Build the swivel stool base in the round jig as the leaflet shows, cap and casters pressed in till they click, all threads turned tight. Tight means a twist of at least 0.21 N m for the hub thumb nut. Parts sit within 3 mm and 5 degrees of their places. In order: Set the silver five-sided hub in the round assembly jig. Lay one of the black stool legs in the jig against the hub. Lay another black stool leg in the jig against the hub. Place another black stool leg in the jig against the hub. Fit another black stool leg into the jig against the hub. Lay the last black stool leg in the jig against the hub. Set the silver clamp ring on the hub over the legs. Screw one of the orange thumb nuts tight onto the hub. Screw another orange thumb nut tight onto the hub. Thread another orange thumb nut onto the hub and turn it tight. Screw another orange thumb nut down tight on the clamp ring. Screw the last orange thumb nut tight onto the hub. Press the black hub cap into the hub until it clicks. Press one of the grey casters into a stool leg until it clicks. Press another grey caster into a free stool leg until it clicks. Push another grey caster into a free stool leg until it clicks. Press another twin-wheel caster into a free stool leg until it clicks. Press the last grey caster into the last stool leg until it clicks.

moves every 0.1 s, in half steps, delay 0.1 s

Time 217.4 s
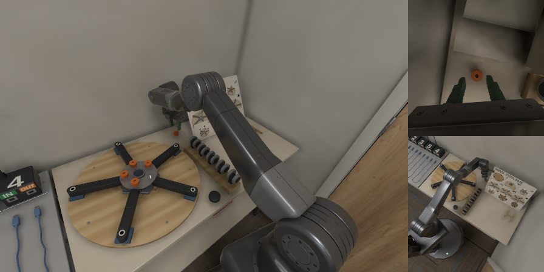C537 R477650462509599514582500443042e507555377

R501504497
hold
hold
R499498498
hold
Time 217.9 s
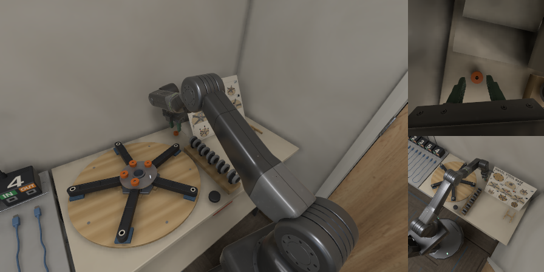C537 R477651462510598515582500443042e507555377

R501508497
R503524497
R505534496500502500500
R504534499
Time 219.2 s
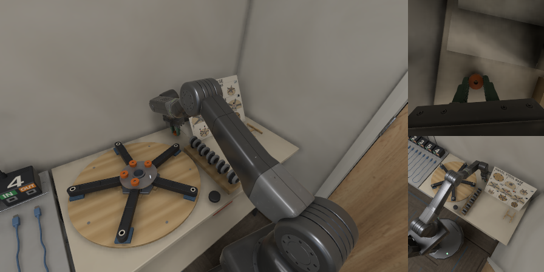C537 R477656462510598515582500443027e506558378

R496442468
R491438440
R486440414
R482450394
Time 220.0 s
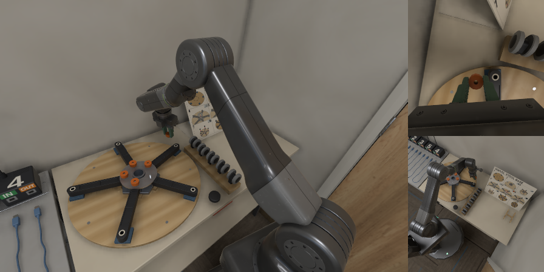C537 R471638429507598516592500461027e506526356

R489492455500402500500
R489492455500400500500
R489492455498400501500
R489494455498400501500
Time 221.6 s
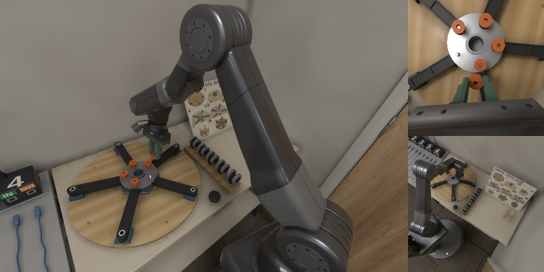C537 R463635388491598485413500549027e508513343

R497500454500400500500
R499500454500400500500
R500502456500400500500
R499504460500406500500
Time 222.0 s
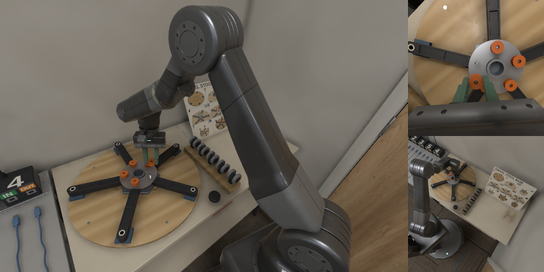C537 R462636378504598483403500476027e504514338

R499506465500416500500
R500508475500438500500
R502514487498466501500
R503514497498488501500
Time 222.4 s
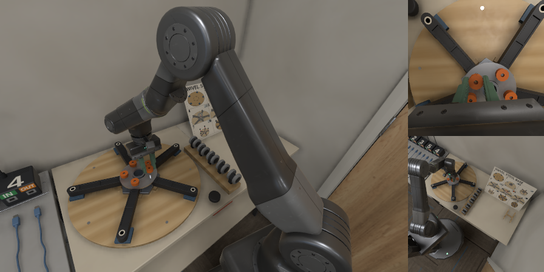C537 R462638373512598486425500434027e501515334

hold
hold
hold
R501506497
R501512497
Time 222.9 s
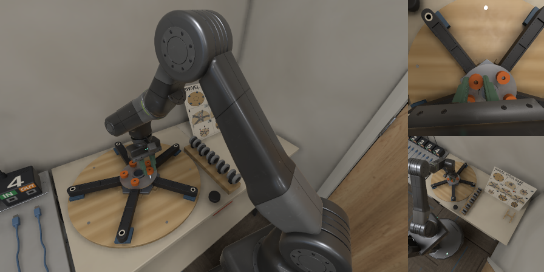C537 R461640373512598486425500434027e500516335

R502516499
R502514499
R502516499
R502512499502508499500
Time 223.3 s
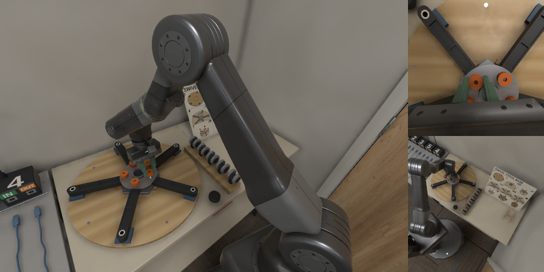C537 R461643373512598486425500434027e498518336

R504506499502548499500
R501500497501592502500
R502500499501612502500
R502500499500616500500
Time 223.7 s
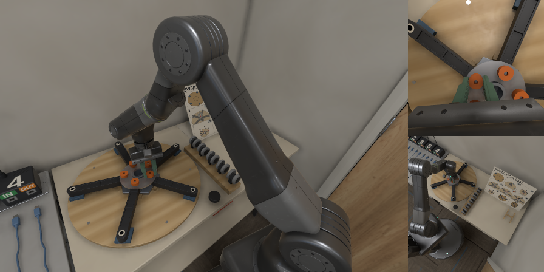C537 R461644373505598483403500474027e501517337

R502500499500616500500
R502500499500616500500
R502500499500616500500
R502500499500616500500
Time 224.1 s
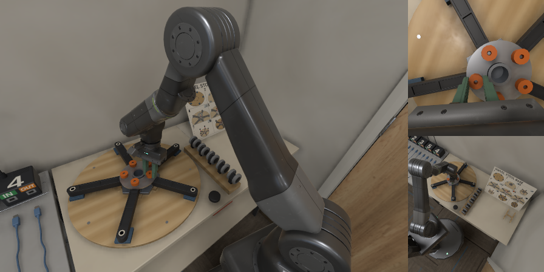C537 R461644373490598485418500558027e505513337

R502500499500616500500
R502500499500616500500
R502500499500610500500
R502500499500604500500
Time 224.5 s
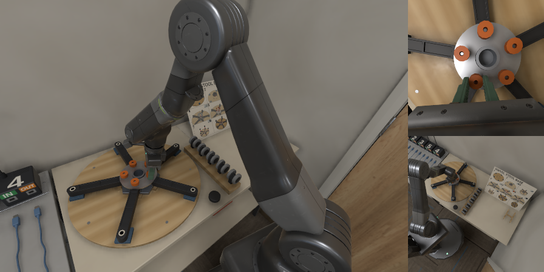C537 R461644373482598500501500600027e506510333

R502500499500600500500
R502500499500598500500
R502500499500596500500
R502500499500596500500
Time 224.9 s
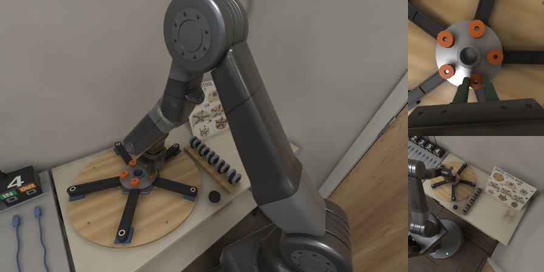C537 R461644373486598511562500579027e504510329

R502500499500598500500
R502500499500602500500
R502500499500608500500
R502500499500612500500
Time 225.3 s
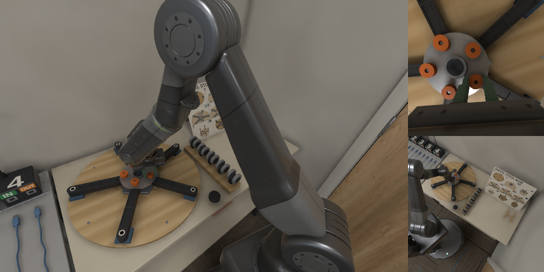C537 R461644373499598518600500504027e500511327

R502502499500614500500
R504502499500616500500
R504502499500616500500
R504502499500616500500
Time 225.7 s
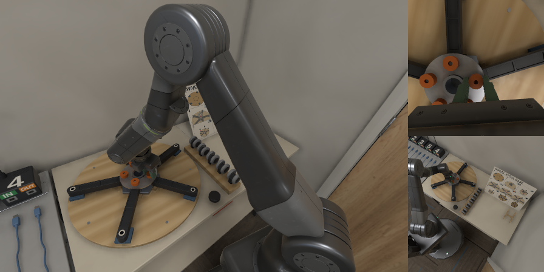C537 R461644373512598513575500434027e497515328

R504502499500616500500
R504502499500618500500
R502502499500614500500
R502502499500576500500
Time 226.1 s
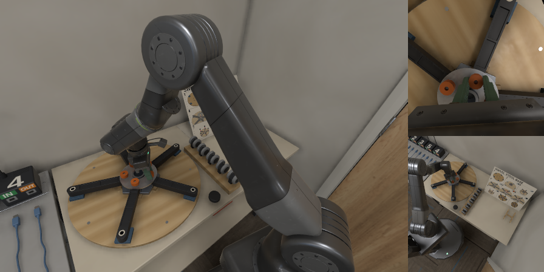C537 R462645373518598498488500401027e496518332

R502502499500530500500
hold
hold
R502498499500500500500
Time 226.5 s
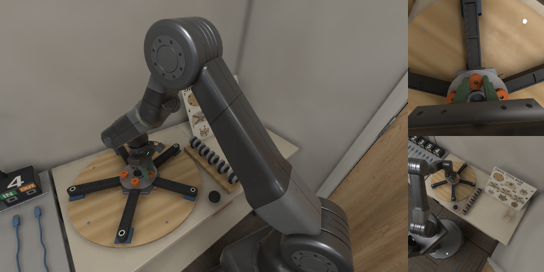C537 R462645373517598495474500403027e496518333

hold
hold
hold
R502498499500500500510
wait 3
R504498499500488500500
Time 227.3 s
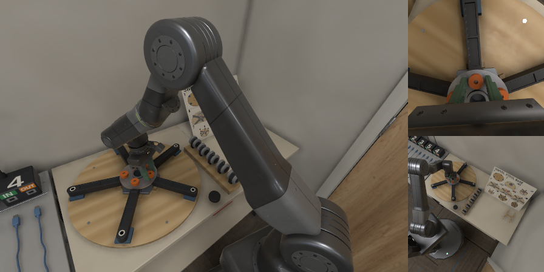C537 R461645373517598496474500403037e496518333

R504500499501448502500
R502502499499408504500
R501500497499392504500
R501498497499390503500
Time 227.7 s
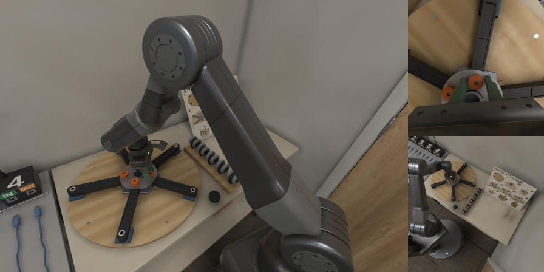C537 R461645373516599503521500402037e497516330

R501498497499388503500
R504498499497388503500
R504498499497388503500
R504498499496388501500
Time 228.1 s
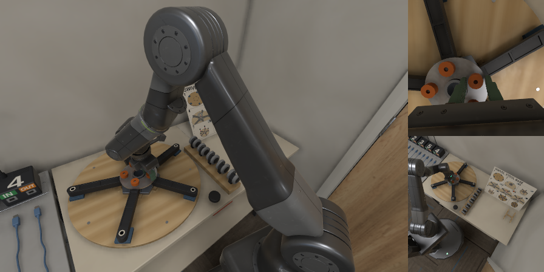C537 R462645373505599512592500460037e499513328

R503498497496388501500
R503498497496388501500
R504498499497388499500
R504500499497388499500
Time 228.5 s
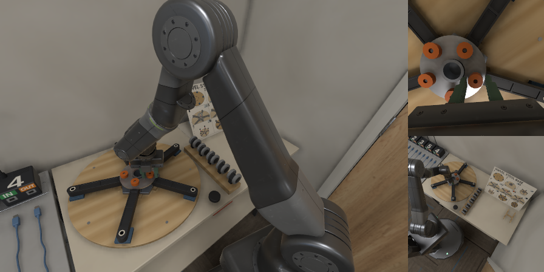C537 R462645372496599510591500542037e502511329

R506500498497388497500
R506498500499388496500
R504498499499388496500
R503498501499386496500
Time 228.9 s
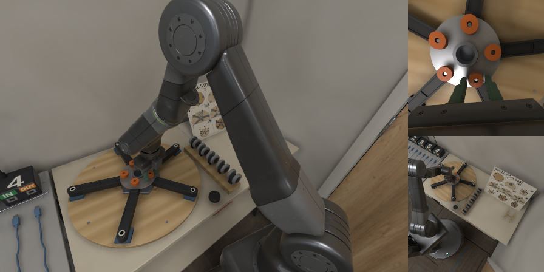C537 R462645372493600503529500596037e503511331

R504498501499386496500
R504498501501388497500
R503498501501388497500
R501498502503388497500
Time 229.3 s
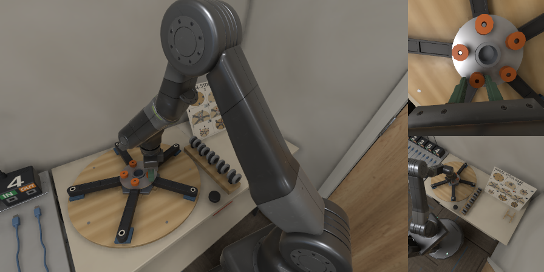C537 R463645373495600497447500585037e503512333

R501498502503388497500
R500498500504388499500
R500498500504388499500
R498498501504388499500
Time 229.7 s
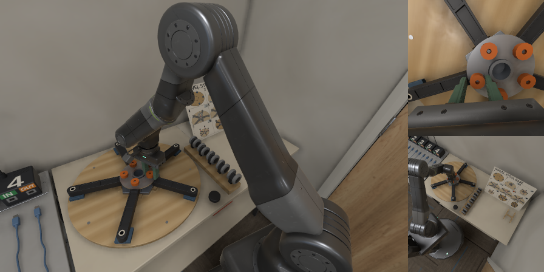C537 R462645373499600497404500527037e501513333

R497498499504388501500
R499498498503398501478
R501498497503440501500
R502498499501480502500
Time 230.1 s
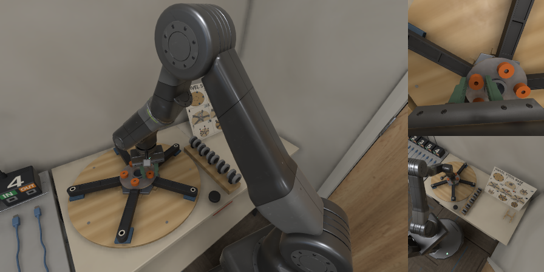C537 R461645373500600500412500453036e501513332

R502498499
R502498499500512500500
R502498499500552500500
R502498499501592502500
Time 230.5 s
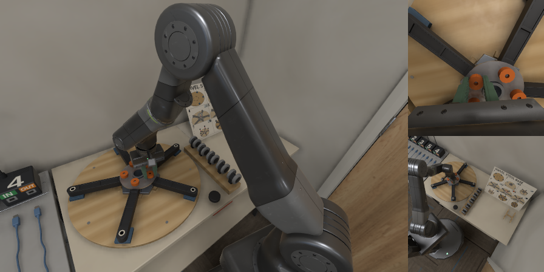C537 R461645373500600500410500457027e501513332

R502498499500610500500
R502498499500614500500
R502498499501614502500
R502498499500614500500
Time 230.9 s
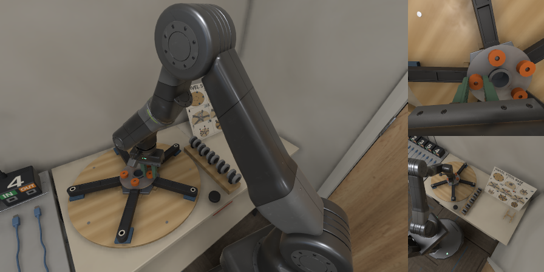C537 R461645373500600500407500537027e501513332

R502498499500614500500
R502498499500612500500
R502498499500612500500
R502498499500614500500
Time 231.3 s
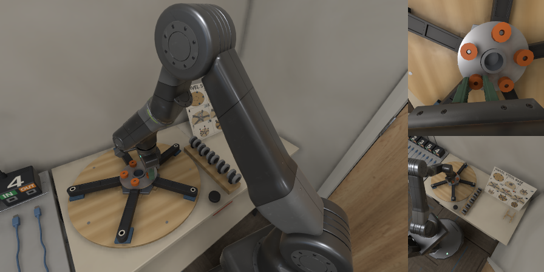C537 R461645373500600500466500594027e501513332

R502498499500614500500
R502500499500612500500
R502500499500612500500
R502500499500614500500
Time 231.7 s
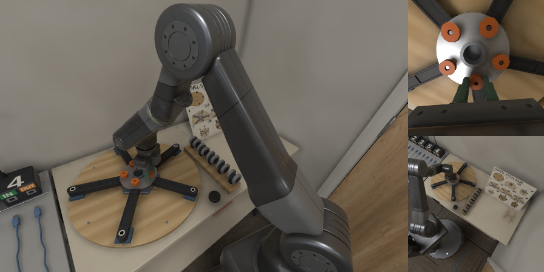C537 R461645373500600500548500587027e501513332

R502500499500614500500
R502500499500614500500
R502500499500614500500
R502500499500612500500
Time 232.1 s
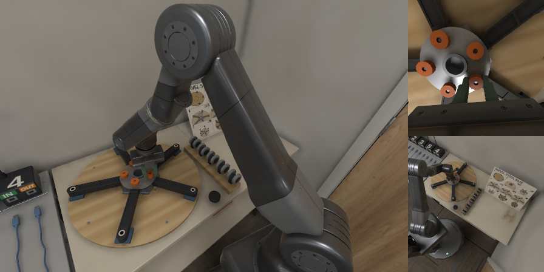C537 R461645373500600500598500520027e501513332

R502500499501612502500
R502500499501614502500
R502500499500614500500
R502500499500614500500
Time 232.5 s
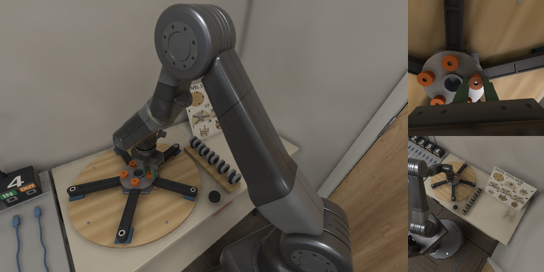C537 R461645373500600500573500432027e501513332

R502500499500614500500
R502500499500612500500
R502500499500612500500
R502500499500602500500
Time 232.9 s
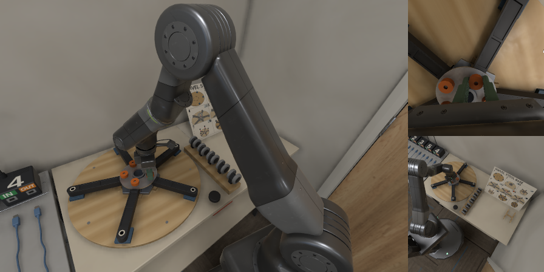C537 R461645373500600500508500400027e501513332

R502500499500562500500
R502500499500522500500
hold
hold
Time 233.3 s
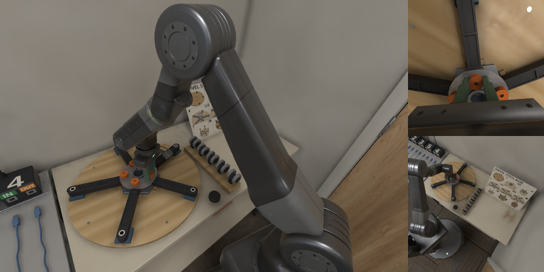C537 R461645373500600500469500405027e501513332

R502500499500498500510
hold
hold
hold
R502496499500490500500
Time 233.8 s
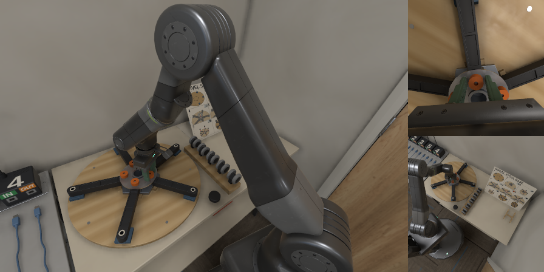C537 R461645373500600500470500405037e501514332

R502496499500448500500
R502498499500406500500
R504498499500390500500
R504498499501388502500
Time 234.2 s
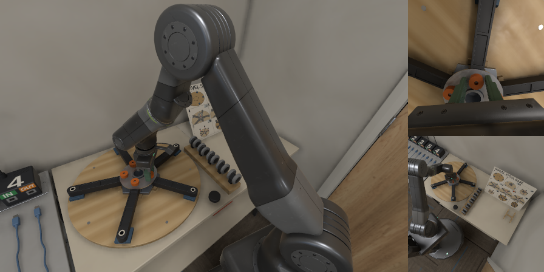C537 R461645373500600500517500401037e501514332

R502498499501386502500
R502498499500386500500
R502498499500386500500
R502498499500386500500
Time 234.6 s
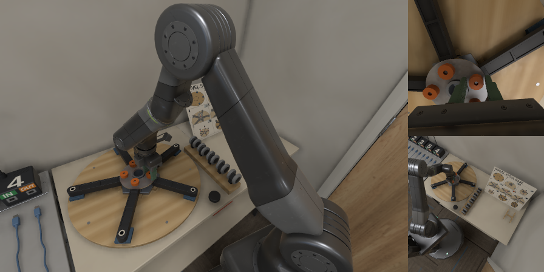C537 R461645373500600500585500448037e501513332

R504498499500386500500
R502498499500386500500
R502498499500386500500
R502500499500386500500
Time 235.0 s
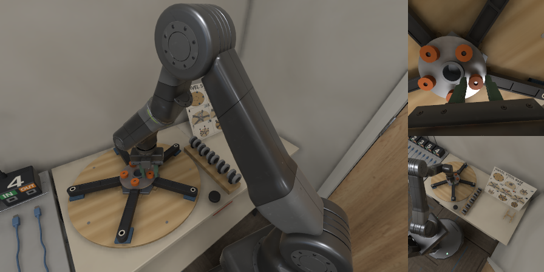C537 R461645373500600500591500541037e501513332

R504500499500388500500
R502498499500388500500
R502498499500386500500
R502498499500386500500
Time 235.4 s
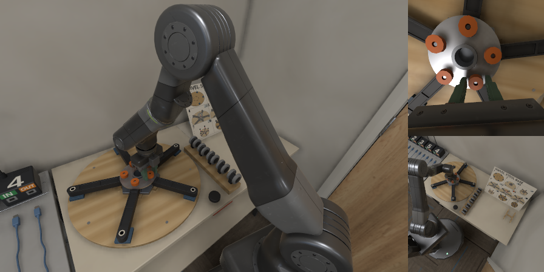C537 R461645373500600500529500596037e501514332

R502498499500386500500
R502498499501386502500
R501498497501386502500
R504498499500386500500
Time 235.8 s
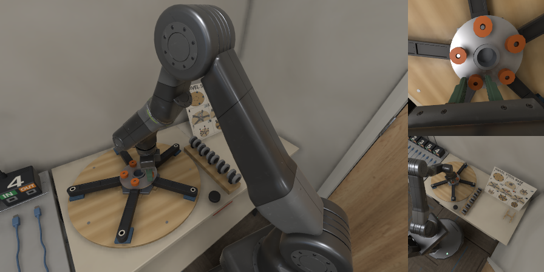C537 R461645373500600500456500590037e501513332

R504498499500386500500
R502498499500398500478
R502498499500440500500
R502498499501480502500
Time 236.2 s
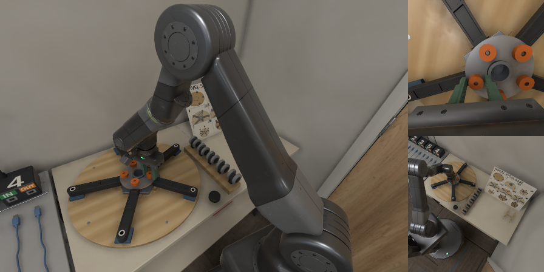C537 R461645373500600500405500532037e501513332

hold
hold
R502498499500500500500
R502498499500510500500
